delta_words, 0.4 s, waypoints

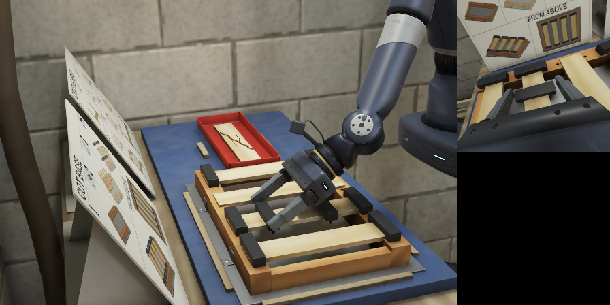R 49 529 968, -80 56 -21, -26 0 96, 88. Base. Camera 617, -1 39 92, 100 4 0

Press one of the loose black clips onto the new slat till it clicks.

R left 1 down 3 tipaway 0 B500500500
